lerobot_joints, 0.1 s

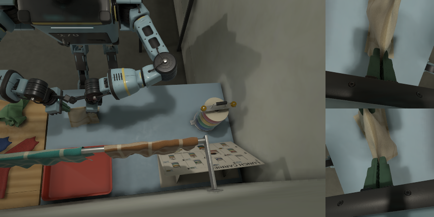R joints 110 36 -88 115 85 -76 -13, 443 -76 138, 2 24 -97, 100 2 3, 2. L joints 117 28 -101 112 85 -63 -4, 440 25 117, 4 -29 -96, -100 -3 -3, 3. Torso joints 406. Base. Camera 832 252 1106, -35 13 -93, 9 99 10
{"right_j1.pos": 109.6, "right_j2.pos": 35.9, "right_j3.pos": -88.3, "right_j4.pos": 114.7, "right_j5.pos": 85.1, "right_j6.pos": -76.0, "right_j7.pos": -12.9, "right_grip.pos": 2, "left_j1.pos": 116.6, "left_j2.pos": 27.9, "left_j3.pos": -100.5, "left_j4.pos": 111.6, "left_j5.pos": 85.4, "left_j6.pos": -63.4, "left_j7.pos": -4.3, "left_grip.pos": 3, "t1.pos": 405.6, "forward.pos": 0.0, "left.pos": 0.0, "turn_left.pos": 0.0}

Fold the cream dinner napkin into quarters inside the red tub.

{"right_j1.pos": 113.1, "right_j2.pos": 36.3, "right_j3.pos": -87.4, "right_j4.pos": 116.4, "right_j5.pos": 85.5, "right_j6.pos": -76.8, "right_j7.pos": -11.6, "right_grip.pos": 0, "left_j1.pos": 120.4, "left_j2.pos": 27.3, "left_j3.pos": -99.5, "left_j4.pos": 112.8, "left_j5.pos": 85.6, "left_j6.pos": -66.3, "left_j7.pos": -2.6, "left_grip.pos": 0, "t1.pos": 404.3, "forward.pos": 0.1, "left.pos": 0.0, "turn_left.pos": 0.0}
